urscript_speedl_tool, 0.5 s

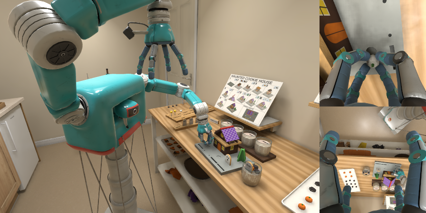R 1 67 501, 0 100 0, 35 0 94, 126, tips 0 -73 123, 72 0 123, 0 72 123, -72 0 123. L 257 548 871, 19 98 -5, -68 9 -73, 17, tips 0 15 123, 15 0 123, 0 -16 123, -16 0 123. Base. Camera 598, -2 33 94, 100 5 0

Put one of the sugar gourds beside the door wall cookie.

speedl(in_tool([0.000, 0.000, 0.000, 0.00, 0.00, 0.00]), a=5) # right
rq_move(0) # right
set_thumb([0.000, 0.000, 0.000]) # right
set_index([0.000, 0.000, 0.000]) # right
set_middle([0.000, 0.000, 0.000]) # right
set_ring([0.000, 0.000, 0.000]) # right
speedl(in_tool([0.007, -0.002, 0.031, 0.00, 0.00, 0.00]), a=5) # left
rq_move(250) # left
set_thumb([0.000, 0.000, 0.000]) # left
set_index([0.000, 0.000, 0.000]) # left
set_middle([0.000, 0.000, 0.000]) # left
set_ring([0.000, 0.000, 0.000]) # left
set_base([0.000, 0.000, 0.000])
